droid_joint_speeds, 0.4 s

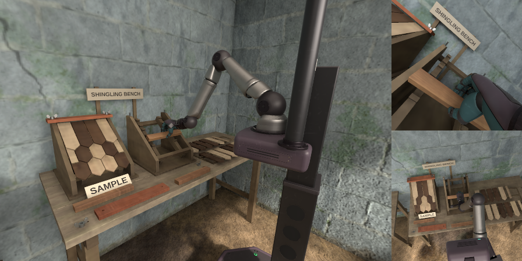R joints 15 57 20 106 13 -54 -22, 674 -15 949, 54 -10 -83, 82 -13 55, 30, tips 15 23 125, 21 68 126, 4 68 125, -12 68 122, -27 63 109. Torso joints 770. Base. Camera -134 812 1264, 55 -80 -25, -81 -58 4

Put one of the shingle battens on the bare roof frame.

[-0.03, 0.20, -0.05, -0.02, -0.17, -0.44, 0.09, 0.84, 0.000, 0.000, 0.000, 0.000, 0.000, 0.000, 0.000, 0.000, 0.000, 0.000, 0.000, 0.000, 0.000, 0.000, 0.000, 0.000, 0.000, 0.000, 0.000]
